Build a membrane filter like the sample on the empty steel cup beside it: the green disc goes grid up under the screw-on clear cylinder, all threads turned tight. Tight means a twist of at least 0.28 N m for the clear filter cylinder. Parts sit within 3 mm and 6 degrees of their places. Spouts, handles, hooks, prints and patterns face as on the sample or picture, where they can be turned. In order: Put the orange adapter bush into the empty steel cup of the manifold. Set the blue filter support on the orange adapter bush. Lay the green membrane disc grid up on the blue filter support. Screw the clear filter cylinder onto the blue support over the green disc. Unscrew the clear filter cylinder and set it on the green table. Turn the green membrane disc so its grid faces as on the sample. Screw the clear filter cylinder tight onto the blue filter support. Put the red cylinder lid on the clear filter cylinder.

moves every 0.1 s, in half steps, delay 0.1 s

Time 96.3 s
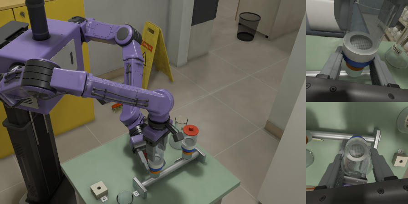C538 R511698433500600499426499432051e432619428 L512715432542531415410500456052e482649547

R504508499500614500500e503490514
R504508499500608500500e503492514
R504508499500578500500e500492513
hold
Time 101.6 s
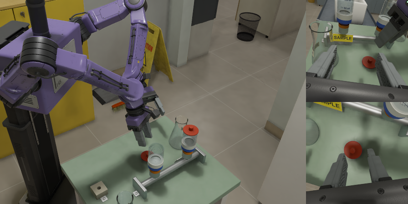C538 R501715464530595490470499405040e429610435 L510706494542530414410500456076e487632603

R501530510500460494500
R501516504
hold
hold
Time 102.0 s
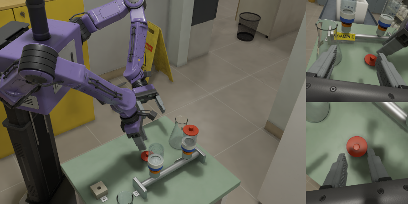C538 R501720465535594497493500400040e429613433 L511707495542531414410500456076e487632604

hold
hold
L500500500
hold
R498498501
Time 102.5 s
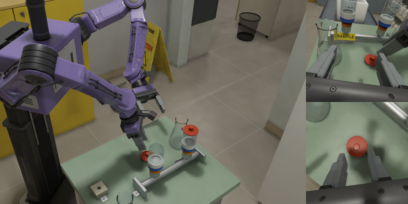C538 R500720465535594497493500400040e429613433 L511707495542531414410500456076e487632604

hold
hold
hold
R506516500
R515534499
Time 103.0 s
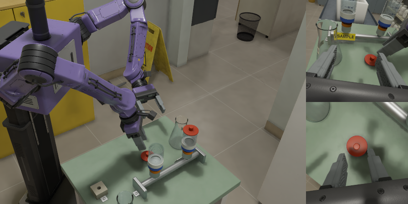C538 R501720465535594497493500400040e429613433 L511707495542531414410500456076e487632604

R521556499500498500500
R525564500
R523560500
R519546500
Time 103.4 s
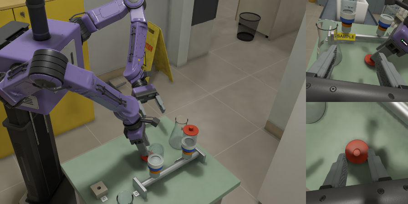C538 R505730465535594498494500400040e436618435 L511707495542531414410500456076e487632604

R510526499
hold
R500502500
R500500500499500498471
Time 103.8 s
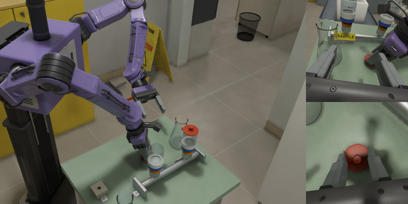C538 R506734465535594498494500400040e439621435 L511707495542531414410500456076e487632604

hold
hold
hold
R500496500
R498478501
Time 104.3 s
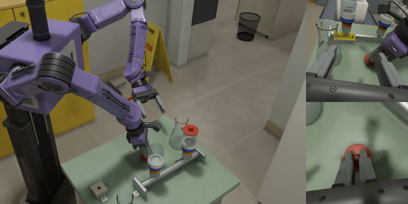C538 R506734465536593497494499400015e439620436 L511707495542531414410500456076e487632604

R500454500502502499500
R500420500500504500500
R500394500500506500500e446456485
R500374500500506500500e438452485
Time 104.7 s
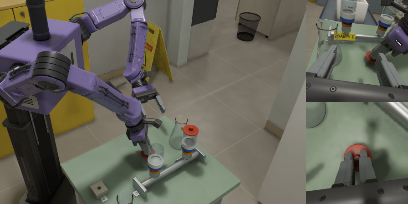C538 R506725465536593497492500400015e433615434 L511707495542531414410500456076e487632604

R500366500501506502500e436454486
R499364496501506502500
R502364489501506502500
R507372466500506500500
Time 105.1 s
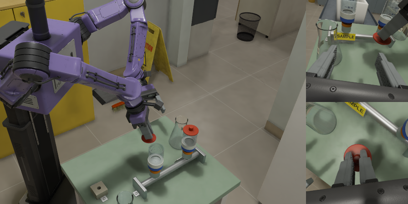C538 R506702465536593496489500401015e422608431 L511707495542531414410500456076e487632604

R512384441500508500500
R518410409500508500500
R521436389500508500500
R524466378500506500500
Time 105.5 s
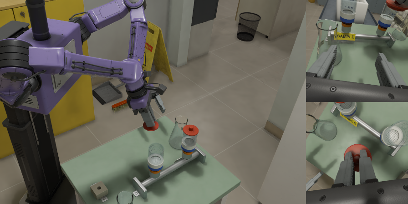C538 R508683454536593495485500401015e414608426 L511707495542531414410500456076e487632604

R523490382498506501500e491520473
R518512409e500518481
R512526443498504501500
R506524473
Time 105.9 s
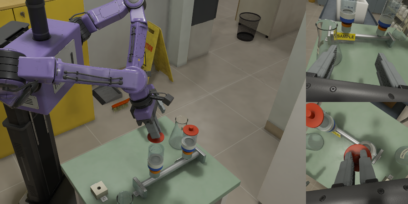C538 R512682435535594494482500402015e413611421 L511707495542531414410500456076e487632604

hold
hold
hold
hold
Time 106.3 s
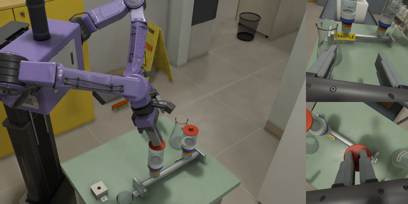C538 R512684434535593493481500402015e413612421 L511707495542531414410500456076e487632604

hold
hold
R501498502
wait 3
R498506501
R496514499
R496520499
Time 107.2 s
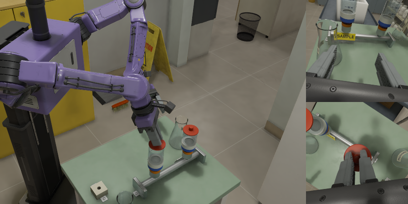C538 R512685434535593493481500402015e413612421 L511707495542531414410500456076e487632604

R497522499
R500522500
R500520500
hold
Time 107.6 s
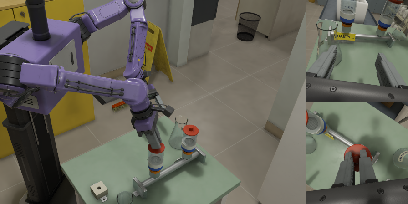C538 R512689434535593493481500402015e414613420 L511707495542531414410500456076e487632604

R500502500500500500517
R500500500
hold
R500498500
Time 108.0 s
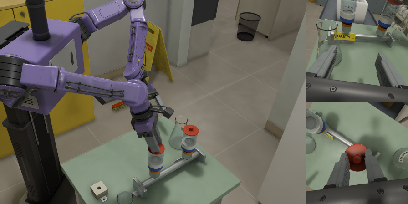C538 R512689434535594493481500402032e414613420 L511707495542531414410500456076e487632604

R498494501
R494478502
R488458502501500497538
R465436510
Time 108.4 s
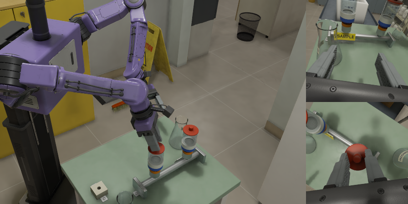C538 R511686434535593493481500402037e413612420 L511707495542531414410500456076e487632604

R442424516500500500500
R419424523
R409430525e415490485
R419446523e426508475
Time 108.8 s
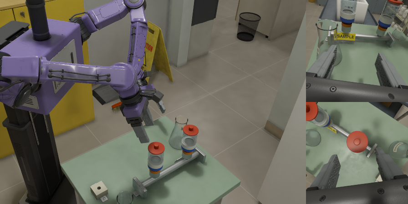C538 R499673437536593493481500402070e400609419 L511707495542531414410500456076e487632604

R436462517e445520470
R463480510e472516480
hold
hold
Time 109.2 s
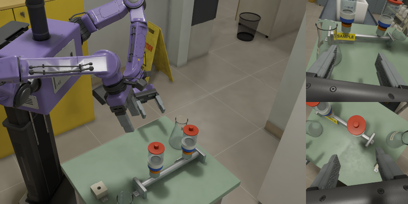C538 R491668439535593493481500402070e393611415 L511707495542531414410500456076e487632604

hold
hold
hold
hold
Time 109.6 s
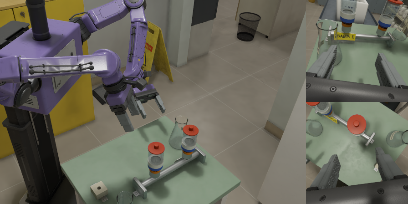C538 R491668439535593493481500402070e393611415 L511707495542531414410500456076e487632604

hold
hold
hold
hold
